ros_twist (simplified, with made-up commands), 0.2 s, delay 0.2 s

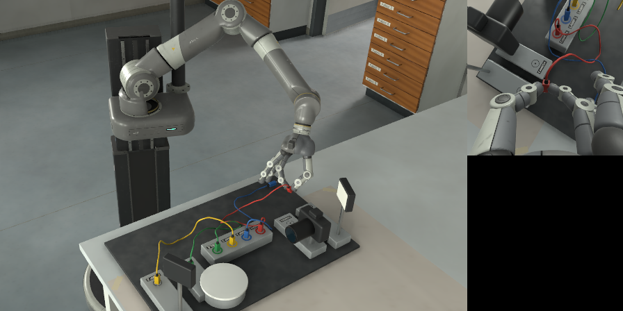R 437 455 135, 42 -26 -87, -66 -74 -10, 6, tips 0 -15 175, 30 95 176, 0 14 177, -30 96 176. Base. Camera 1839 -154 1285, -79 23 -57, 25 97 4

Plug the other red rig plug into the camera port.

twist: {linear: {x: 0.085, y: -0.005, z: -0.018}, angular: {x: -0.55, y: -0.39, z: 0.03}}
gripper: {position: 0.000}
thumb: {thumb_x: 0.000, thumb_y: 0.000, thumb_z: 0.000}
index: {index_x: 0.000, index_y: 0.000, index_z: 0.000}
middle: {middle_x: 0.000, middle_y: 0.000, middle_z: 0.000}
ring: {ring_x: 0.000, ring_y: 0.000, ring_z: 0.000}
cmd_vel: {linear: {x: 0.000, y: 0.000}, angular: {z: 0.00}}
